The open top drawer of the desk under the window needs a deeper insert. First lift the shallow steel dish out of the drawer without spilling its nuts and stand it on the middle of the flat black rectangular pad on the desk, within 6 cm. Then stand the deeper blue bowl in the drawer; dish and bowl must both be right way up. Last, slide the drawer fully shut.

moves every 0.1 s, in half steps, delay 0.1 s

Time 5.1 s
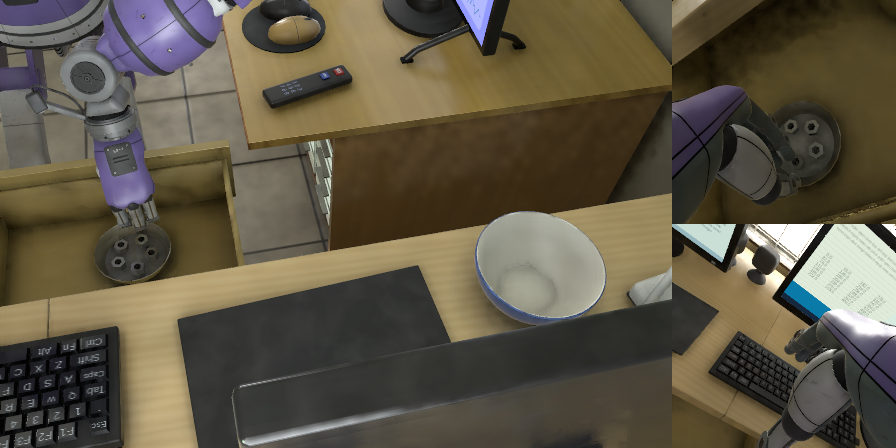C552 R419609364500600500523500403096t515488623i521606624m504606625r487607622e341583398 L431693404491597523463475589013t515466624i521438625m504438625r488438622e485604441

L488532507e490520485
L495528507e496524493
L498522504e499516496
L501518502
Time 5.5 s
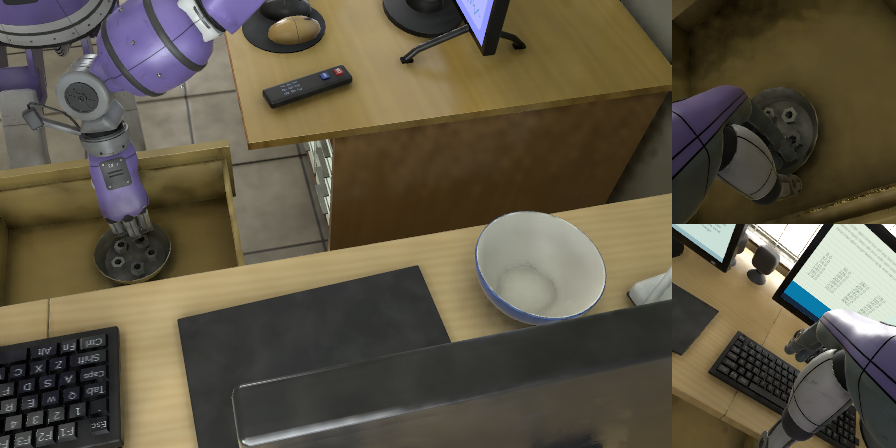C552 R418608364500600500523500403096t515488623i521606624m504606625r487607622e341582398 L427701405489596527462471588015t515468624i521438625m504438625r488438622e483609437

L502510499496500498500
L503502495489500496500
L505500491481500493500
L507498486475500489500
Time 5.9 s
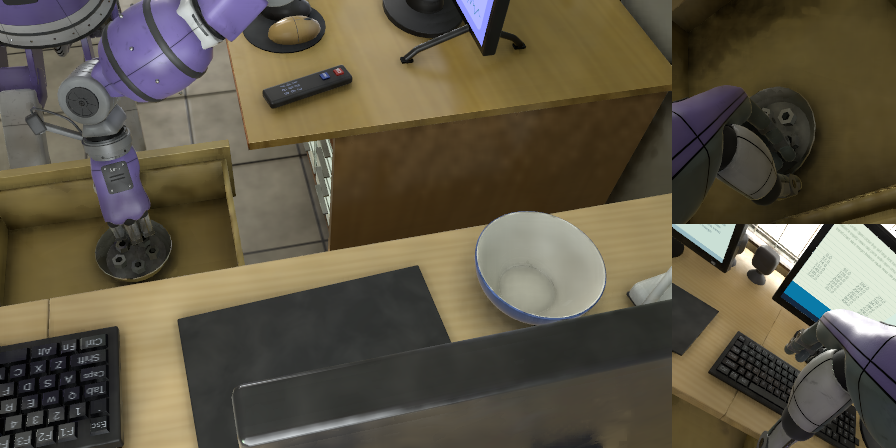C552 R419608364500600500523500403096t515488623i521606624m504606625r487607622e341583398 L427704405490597523462475589014t515468624i521438625m504439625r488438622e483611436

L507498481473500489500
L509500474473500489500
L511500467473500489500
L515502464473500489500
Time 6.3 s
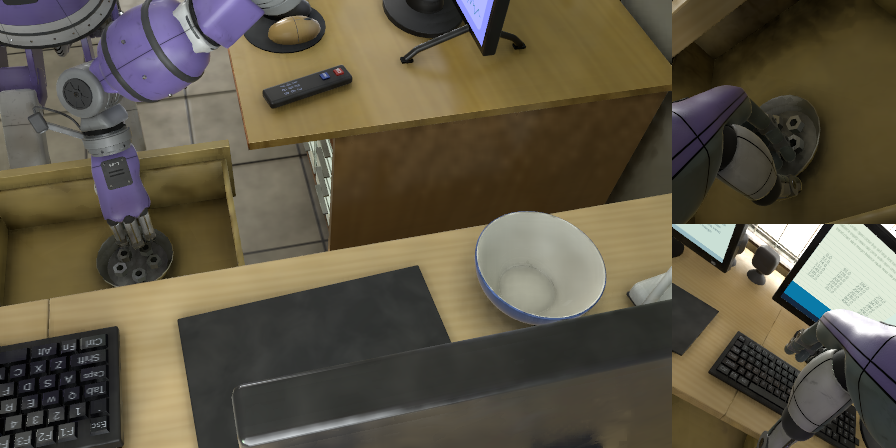C552 R419608364500600500523500403096t515488623i521606624m504606625r487607622e341583398 L429704401497600506461493592015t515469625i521438625m504439625r488438622e482614435

L518502462474500488500t501499499
L518504459475500489500
L517504457477500491500
L515504462479500491500t500499500
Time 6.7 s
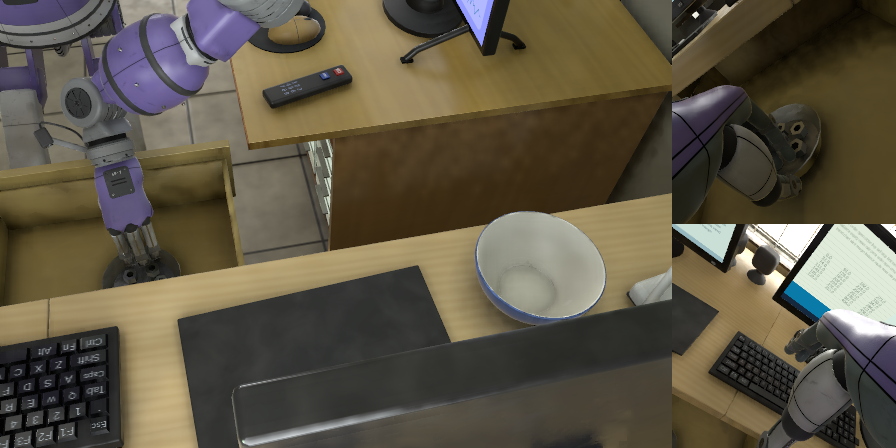C552 R419608364500600500523500403096t515488623i521606624m504606625r487607622e341583398 L433704391507599484461517591015t515468624i521438625m504439625r488438622e480617433

L514502467482500491500
L512502477486500496500
L505504491493500498500
L500504503
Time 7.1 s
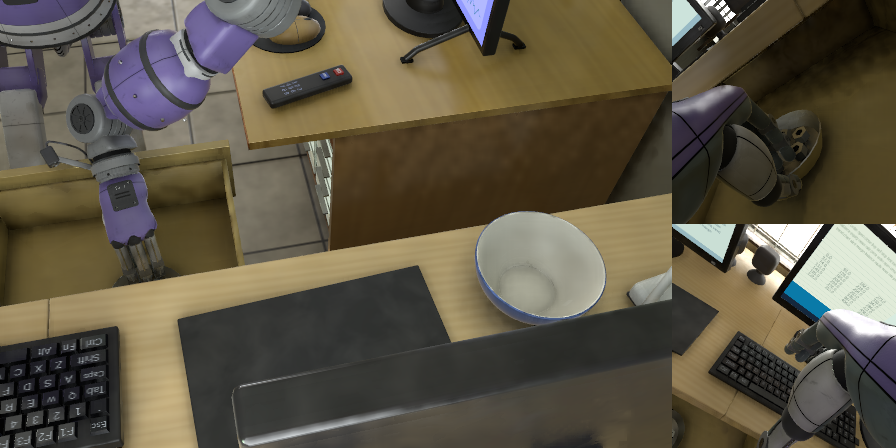C552 R419608364500600500523500403096t515488623i521606624m504606625r487607622e341583398 L436705384512595472463531588014t515468624i521438625m504439625r488438622e479620432

hold
L498502501
hold
Lt500501500
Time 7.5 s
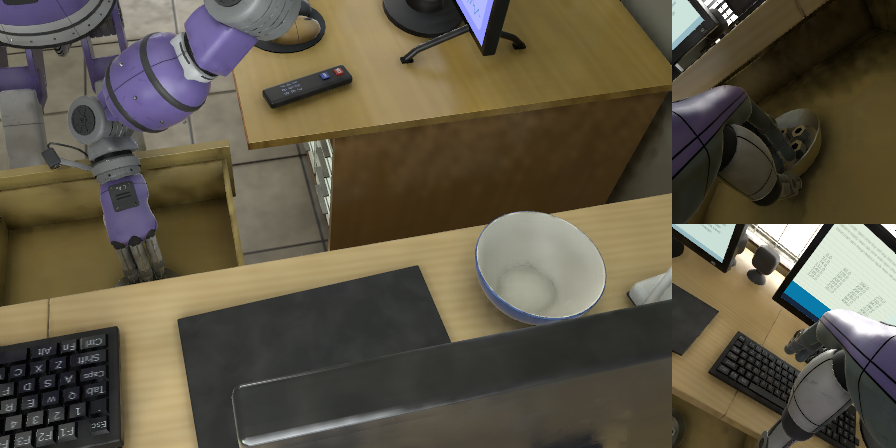C552 R419608364500600500523500403096t515488623i521606624m504606625r487607622e341583398 L436705384512595471463532587014t515467624i521438625m504439625r488438622e479621432

Lt500494500i500507500m500507500
Lt500489499i500514495m500512496
Li500514495m500512495
Lt501490498i499510495
